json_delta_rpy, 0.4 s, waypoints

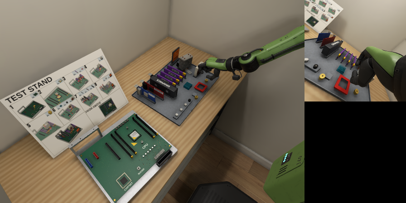R 518 -345 106, 32 2 -95, 94 6 32, 9, tips 17 30 107, 18 64 108, 6 43 74, -10 40 66. Base. Camera 292 343 730, 40 -48 -78, -77 -64 0

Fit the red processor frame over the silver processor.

{"arm": {"position": {"x": -19.5, "y": -6.4, "z": -1.8}, "rotation": {"roll": -6.2, "pitch": -3.2, "yaw": -6.5}, "thumb": {"thumb_x": 0.0, "thumb_y": -0.3, "thumb_z": 0.2}, "index": {"index_x": -0.8, "index_y": -0.2, "index_z": 0.4}, "middle": {"middle_x": 0.0, "middle_y": 0.0, "middle_z": 0.1}, "ring": {"ring_x": 0.0, "ring_y": 0.4, "ring_z": -0.4}}}
